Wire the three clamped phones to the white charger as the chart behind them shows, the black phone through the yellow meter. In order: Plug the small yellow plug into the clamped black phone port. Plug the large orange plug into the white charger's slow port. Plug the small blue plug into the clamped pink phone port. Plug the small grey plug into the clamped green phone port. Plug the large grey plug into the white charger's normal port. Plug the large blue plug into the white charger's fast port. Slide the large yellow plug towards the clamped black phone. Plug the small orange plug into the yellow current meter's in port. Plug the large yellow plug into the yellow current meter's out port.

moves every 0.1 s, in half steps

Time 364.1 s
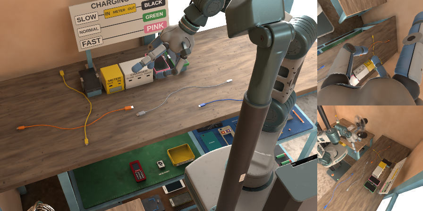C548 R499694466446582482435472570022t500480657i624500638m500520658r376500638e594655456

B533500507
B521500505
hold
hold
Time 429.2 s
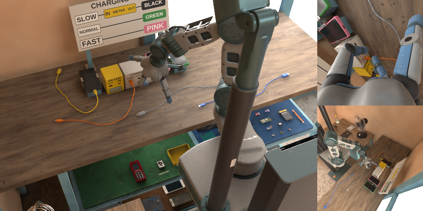C548 R496758519481592533431511429022t500480657i619500643m500521658r382500643e560656471

R605506495501438476500e588498495
R606506497497438477500i503500497e587498498
R609506498494438479500i502500498e579500494
R606506497488436481500r499500499
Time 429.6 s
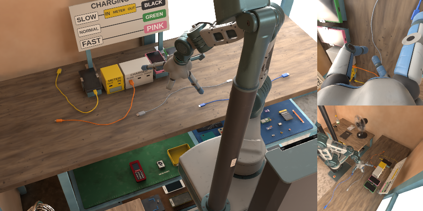C548 R518760518483595524471519406022t500480657i623500639m500521658r377500639e578656469

R604506497484436483500
R603506500482436481500
R603506498482438481500
R588510495485444484500
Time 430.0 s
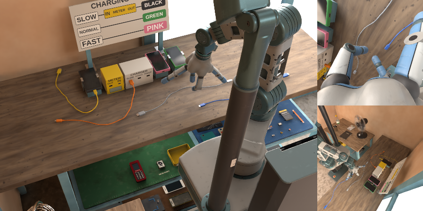C548 R540761517489599506519508402022t500480657i624500638m500521658r376500639e587656468

R572516491489454487500
R545522489492468490500
R516526487
R499522487499496496500
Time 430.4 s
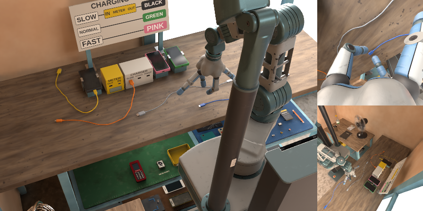C548 R550765515494600498542501409022t500480657i624500638m500521658r376500639e588656470

hold
hold
hold
hold
hold
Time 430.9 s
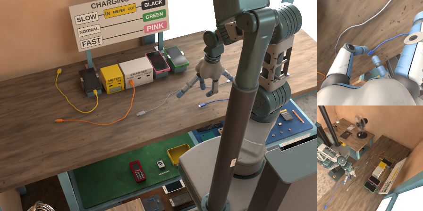C548 R550766514495600498542500409022t500480657i624500638m500521658r376500639e587656470

R496516489
R491532478e498506512
R490542470e494508513
R492542469e488512513
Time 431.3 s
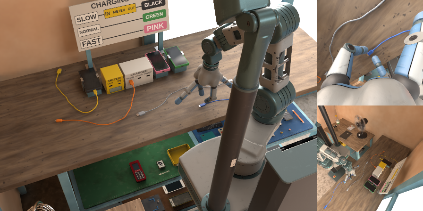C548 R548773509496600498542500409022t500480657i624500638m500521658r376500638e586657472

R492538480
R496530489
R500518496
hold
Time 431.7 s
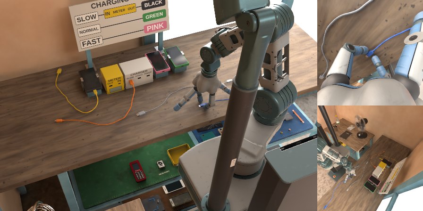C548 R547778507496600498542500409022t500480657i624500638m500520657r376500638e583659474

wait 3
R498500501
R498498501t500505500m500495500
hold
Rt500505500m500495500
Rt500505500m500495500
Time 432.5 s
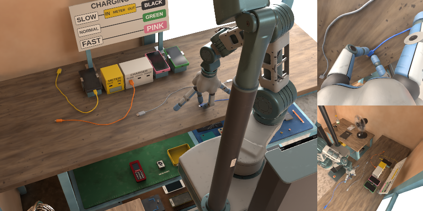C548 R547778507495600498542500409013t500484657i624500638m500516658r376500638e583658474

Rt500505500m500495500
Rt500505500m500495500
Rt500501499m500498499
Rt500505497i498500502m500492495r501500501
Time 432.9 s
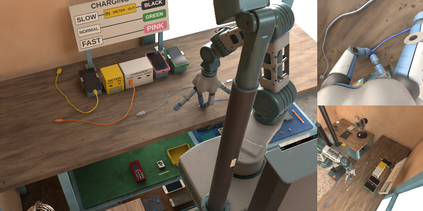C548 R547778507495600498542500409006t500488658i624500638m500513658r376500638e584658474

Rt500506497i496500504m500490495r502500502
Ri495500504
Ri498500502r502500502
Rt500504498i498500501m500495497
Rt500505498i497500502m500494497r502500502
Rt500505497m500493496
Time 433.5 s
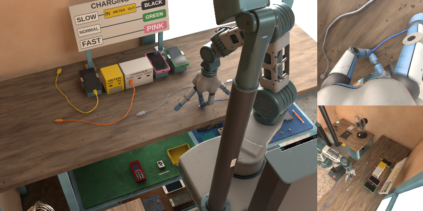C548 R547778507495600498542500409000t500492656i619500642m500507655r379500641e584658474

Rt500506497i496500503m500491495
Rm500490495r502500501
Rt500507497i497500502m500489494
Rt500501502i508500493m500505502r495500496
hold
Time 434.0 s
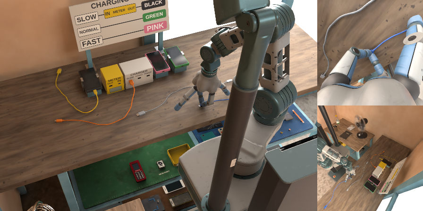C548 R547777507495600498542501409000t500493657i618500642m500509656r379500641e584658474

R502504499498498501500t500503498i507500495m500494497r496500497
Rt500514490i499500501m500475484r503500503
Rt500523481i495500504m500461469r506500505
Rt500525480i493500506m500461466r507500506
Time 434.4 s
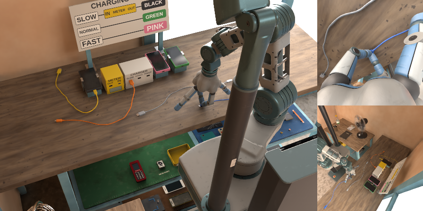C548 R547778507495600498543500410000t500494655i619500642m500507655r381500642e584658474

Ri493500505r507500505
Rt500505497i503500497m500490494r497500497
Rt500516490i501500500m500475482r499500499
Rt500525481i496500503m500463467r505500504
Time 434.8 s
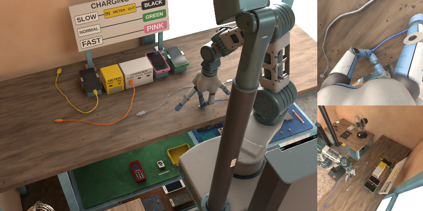C548 R547778507495600498543500410000t500494655i619500643m500507655r382500643e584658474

Rr507500505
Ri493500505r507500505
Ri493500505r507500505
Ri493500505r507500505
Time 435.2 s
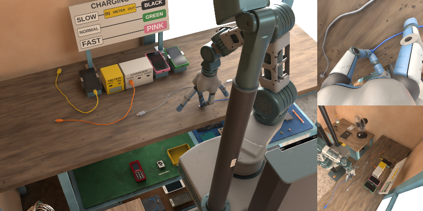C548 R547778507495600498543500410000t500494655i610500649m500507655r391500650e584658474

Ri493500504r507500504
Ri494500504r504500502
R500500500i495500503r502500501
R497488499i495500502r504500502
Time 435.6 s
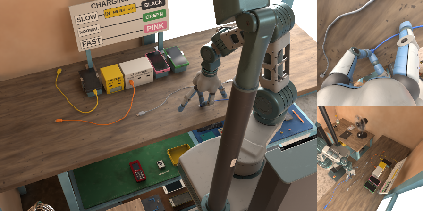C548 R547777507495600497543500410000t500494655i603500654m500507655r396500653e584658474

R490474497i499500500
R466472490i499500500
R440482485i497500501r503500501
R424492483i496500502r503500501
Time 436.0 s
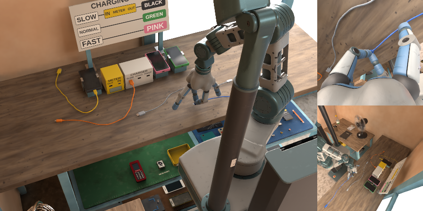C548 R539773505495600498543500410000t500494655i600500655m500507655r401500655e583658472

R424496481r503500501
R424494483500498500500
R424494483
R424494481
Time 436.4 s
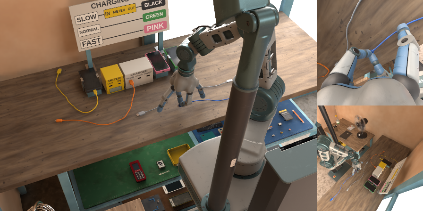C548 R523772501495600498543500410000t500494655i597500656m500507655r403500656e574658475

R424494481500498500500
R424494481
R424494481
R424494481501498502500
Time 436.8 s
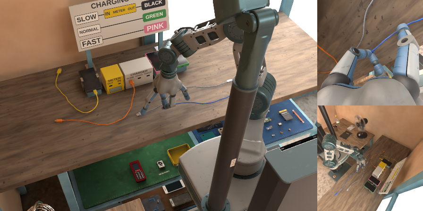C548 R507770497496600498544500410000t500494655i597500656m500507655r403500656e563660476

R424494483
R429496483e452516504
R435496483e458516502
R449496486
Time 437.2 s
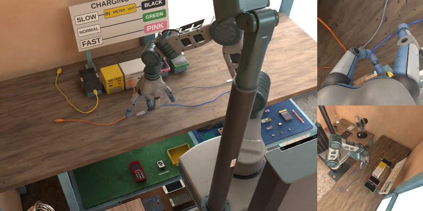C548 R493769493495600498545500411000t500494655i597500656m500507655r403500656e553662477

R461496489
R479498495
hold
hold
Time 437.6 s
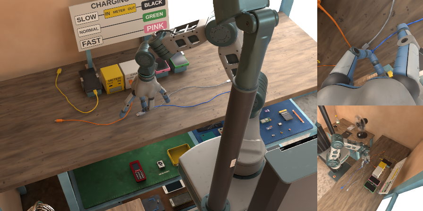C548 R489769492495600498545500411000t500494655i597500656m500507655r403500656e549663477

hold
hold
R491508506
R484516508500502500500
R478522511499504498500
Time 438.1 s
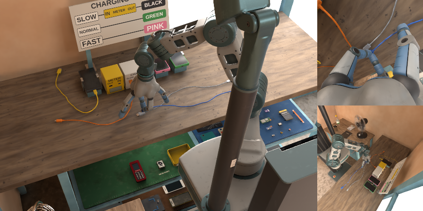C548 R487771493495600498545500410000t500494655i597500656m500507655r403500656e547664478

R480524510
R488520507500502500500
R495516504
hold
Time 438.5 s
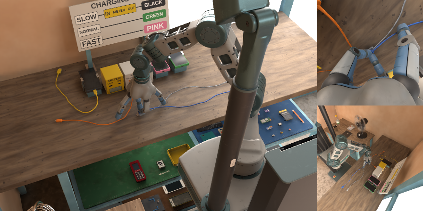C548 R485775494496600497543500410000t500494655i597500656m500507655r403500656e543666479

R500504500m500464468
Rt500517487i507500496m500473478r493500497
Rt500501497i517500490m500493494r485500492
R503502501t500489502i520500487m500509502r480500488
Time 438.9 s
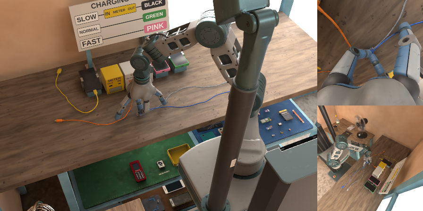C548 R485775494495600498543500410000t500493655i604500653m500507655r397500653e542666479

R503504501t500489503m500511503
R502506499t500491503i512500491r488500490
R502508499m500506502r492500493
R502506499i506500495r494500494
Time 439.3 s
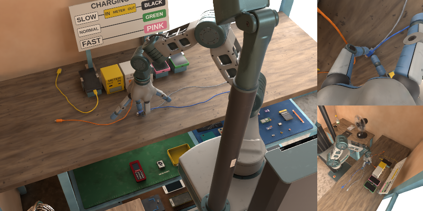C548 R485777495495600498543500410015t500482657i621500640m500517657r380500641e542667480

R500504500
R500504500r498500498
hold
R500500500
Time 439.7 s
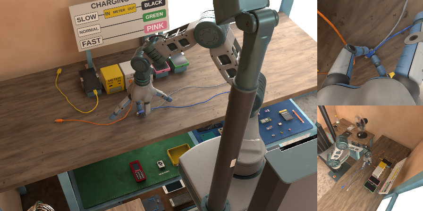C548 R485777495495600498543500410017t500482658i624500638m500518657r376500638e542667480

hold
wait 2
R503500501500502500500
Rt500505500m500495500
R503500501500502500500
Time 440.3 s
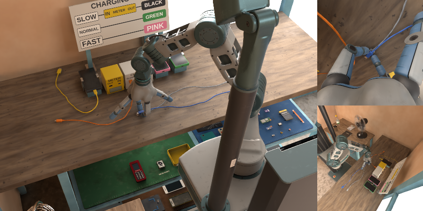C548 R485777495495600498542500409012t500484658i624500638m500516658r376500638e542667480

Rt500505500m500495500
Rt500501499m500499499
Rt500503498i497500503m500495497r503500503
Ri494500505r506500505
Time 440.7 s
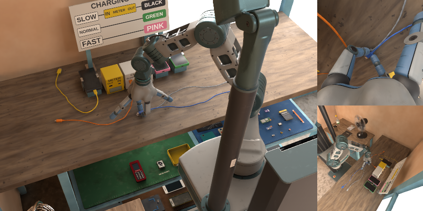C548 R485777495495600498542500409009t500486657i623500639m500514657r377500639e542667480

Rt500504499i493500506m500494498r507500506
Ri494500505r506500505
Ri494500505r506500505
Ri495500504r505500504
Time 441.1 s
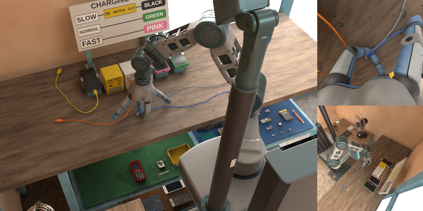C548 R485777495495600498542500409009t500486658i615500646m500514658r385500645e542667480

hold
Rt500503498i499500500r501500500
hold
R500498500i499500500r501500500
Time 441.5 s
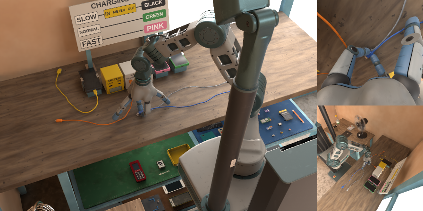C548 R485777495495600498542500409009t500486657i613500647m500514658r387500647e542667480

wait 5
R500498500
hold
hold
hold
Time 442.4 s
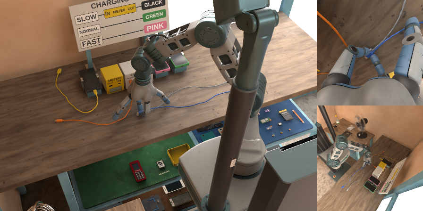C548 R485777495495600498542500409009t500486657i612500647m500514658r388500647e542667480

R500490500
R500482500
R500478500
R500480500
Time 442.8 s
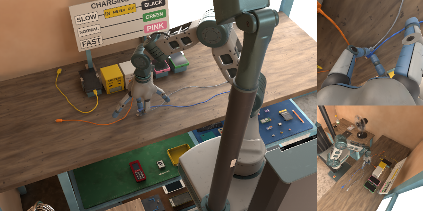C548 R485773495495600498542500409009t500486657i612500647m500514658r388500647e544666479

R500488500
hold
hold
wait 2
R507492512499508503500i499500501m500493496r501500501
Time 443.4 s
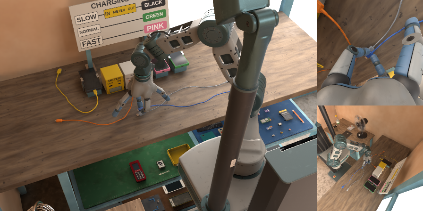C548 R485772495495600498542500409009t500486657i612500647m500514658r388500647e544665479

R516486528500516504500i498500502r502500502
R527478547498526507500
R534472560498534507500m500494497
R537468567497538510500
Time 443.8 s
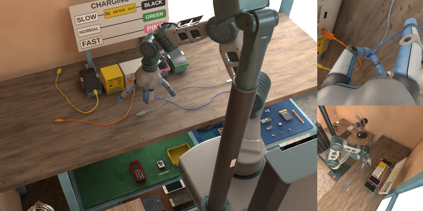C548 R491767505490599498522501402008t500486657i610500649m500513657r390500649e551663481

R536468570498540512500
R533466573500540511500
R531466572501540513500
R529466572501540514500
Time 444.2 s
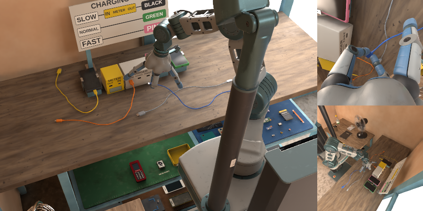C548 R497760520481598502493501400008t500486657i610500649m500513657r390500649e561662483

R530466574501540514500
R526466576503540514500
R518470572503538514500
R498484561502528510500
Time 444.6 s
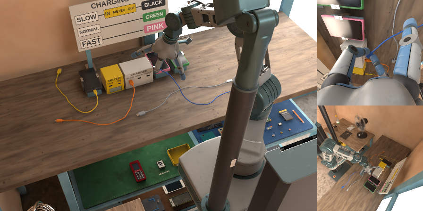C548 R502754535473596510466500406008t500486657i610500649m500513657r390500649e567661484

R476498548502518506500
R465508531
R468510517501502502500
R484506508
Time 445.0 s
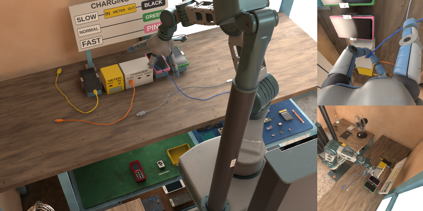C548 R496755541472595511461500408008t500486657i610500649m500513657r390500649e562663489

hold
R500500500
hold
hold
R500504500
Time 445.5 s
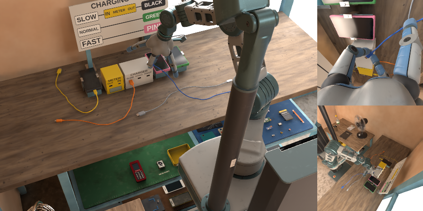C548 R495755542471595512461500408008t500486657i610500649m500513657r390500649e562664489

R499508498502500499500
R499510498m500495498
R500508500t500503499i501500499r499500499
R502508499
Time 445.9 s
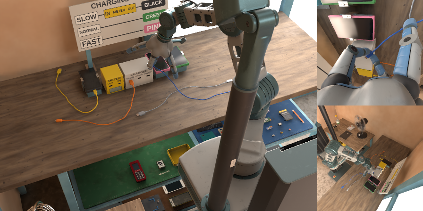C548 R495757541472595512461501408009t500486658i610500649m500514658r390500649e561664489

R502508499i502500499r498500499
R500506500
R500506500i501500499m500495498r499500499
R500506500i503500497r497500498
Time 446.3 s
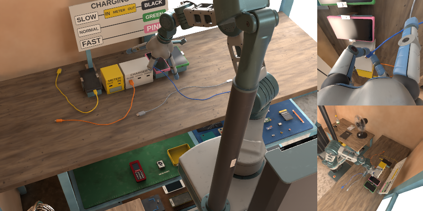C548 R495758542472595513461501408009t500486658i612500648m500514658r388500648e561664490

R501506497i504500497
Ri500500499r499500499
R502506499i499500501m500496498r498500498
hold
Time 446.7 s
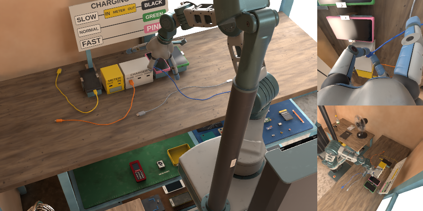C548 R496759541472595513461501408009t500486658i614500646m500513658r386500646e561664490

Rr501500501
hold
hold
R510496492497508499500t500504498m500494497r499500499
